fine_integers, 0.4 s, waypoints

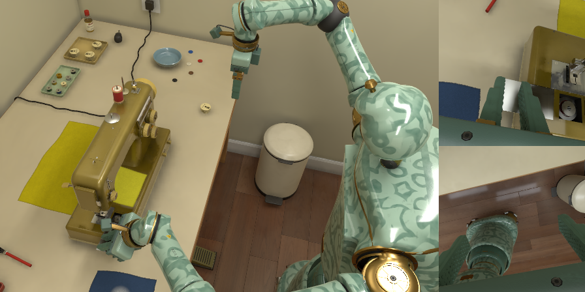R 490 -283 347, 0 0 -100, 0 -100 0, 110. L 745 169 94, 71 -2 -70, 1 -100 3, 18. Camera 409 609 1093, 9 -65 -76, -97 -21 7
49048,-28265,34673,31390,23,3,11000,74549,16950,9403,28765,274,11970,1846

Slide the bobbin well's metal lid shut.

49051,-28277,34645,31386,24,0,11000,74489,18210,8282,28778,259,11952,1847
